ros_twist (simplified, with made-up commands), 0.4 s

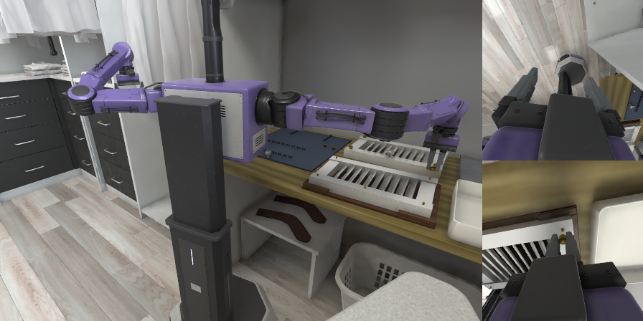R 351 -723 105, 0 0 -100, -17 -98 0, 16. L 147 535 290, 0 0 -100, 77 -64 0, 94. Base. Camera -744 -513 528, 81 43 -40, 46 -89 -2

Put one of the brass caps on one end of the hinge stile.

right_twist: {linear: {x: 0.001, y: 0.001, z: -0.021}, angular: {x: 0.00, y: 0.00, z: 0.02}}
right_gripper: {position: 0.000}
left_twist: {linear: {x: 0.000, y: 0.000, z: 0.000}, angular: {x: 0.00, y: 0.00, z: 0.00}}
left_gripper: {position: 0.094}
cmd_vel: {linear: {x: 0.000, y: 0.000}, angular: {z: 0.000}}
